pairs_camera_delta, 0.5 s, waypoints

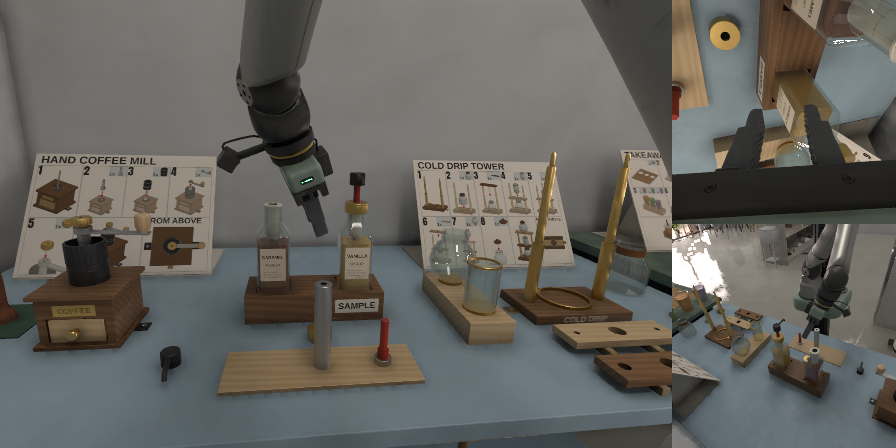R -32 -6 584, 23 76 61, -32 -53 78, 34. Base. Camera 337, 3 -97 -25

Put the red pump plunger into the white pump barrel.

position x=+74 y=+65 z=-40 rotation rx=-9.3 ry=+3.3 rz=+32.2 | base forward=+0 left=+0 turn_left=+0.0
